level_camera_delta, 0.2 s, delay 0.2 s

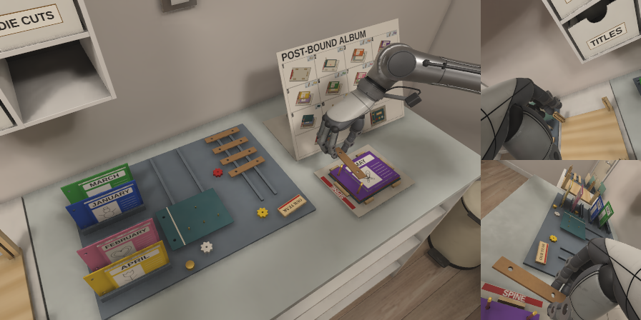R 244 583 567, 5 100 -6, -94 2 -33, 16, tips 16 34 134, 24 66 136, 6 67 135, -11 61 131. L -395 307 127, 0 100 0, 81 0 -59, 104, tips 9 10 133, 25 -112 135, 7 -113 135, -11 -113 131. Base. Camera 1473, 0 74 67, 100 0 0

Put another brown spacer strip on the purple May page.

R514511502505482507485t501509498i499494498m500498500r499501500 L500500500500500500500 B500500500
